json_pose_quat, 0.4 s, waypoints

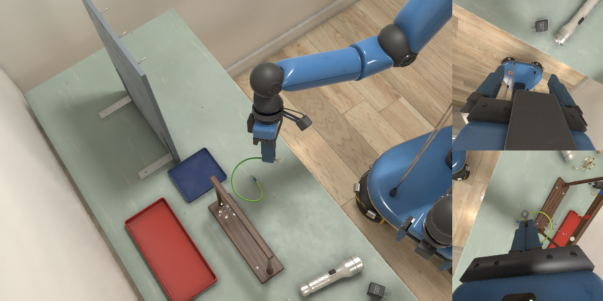R 554 -406 176, 29 22 -93, 86 38 36, 5. L 532 -4 182, 0 0 -100, 0 -100 0, 94. Base. Camera 969 -58 1338, -28 -34 -90, -63 77 -9
{"right": {"position": [0.554, -0.406, 0.176], "rotation": [0.064, 0.531, 0.827, 0.174], "gripper": 0.005}, "left": {"position": [0.532, -0.004, 0.182], "rotation": [0.000, 1.000, 0.000, 0.000], "gripper": 0.094}, "base": [0.000, 0.000, 0.000]}

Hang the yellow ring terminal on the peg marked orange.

{"right": {"position": [0.552, -0.455, 0.231], "rotation": [0.051, 0.675, 0.678, 0.286], "gripper": 0.000}}
